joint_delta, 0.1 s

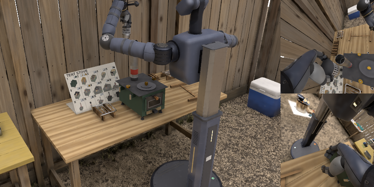R joints 50 66 -55 123 113 -88 -77, 318 -220 1026, -2 0 -100, -64 77 1, 32, tips 15 23 124, 24 70 125, 6 70 125, -10 40 66, -22 39 59. L joints 94 37 -51 91 91 -102 4, 526 164 1313, -6 10 -99, -64 76 12, 48, tips 15 -14 124, 24 -77 125, 6 -78 125, -10 -43 56, -22 -42 51. Torso joints 779. Base. Camera -1136 1202 1836, 73 -51 -46, -57 -82 1

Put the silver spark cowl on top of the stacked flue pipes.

R496499498499495503498500t500500500i500500500m500500500r500500500l500500500 L495452489499509517481485t502465491i498517497m500518495r500500500l500500500 T504 B500500500
